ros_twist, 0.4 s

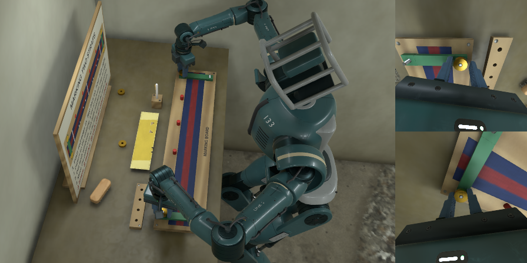R 392 -444 846, 0 0 -100, -54 84 0, 27. L 445 224 846, 0 0 -100, 96 -29 0, 38. Base. Camera 398 1006 2262, -4 -62 -78, -100 0 5

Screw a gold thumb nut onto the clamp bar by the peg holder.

right_twist: {linear: {x: -0.001, y: -0.001, z: 0.000}, angular: {x: 0.00, y: 0.00, z: -2.01}}
right_gripper: {position: 0.016}
left_twist: {linear: {x: 0.000, y: 0.000, z: 0.001}, angular: {x: 0.00, y: 0.00, z: 1.33}}
left_gripper: {position: 0.019}
cmd_vel: {linear: {x: 0.000, y: 0.000}, angular: {z: 0.000}}
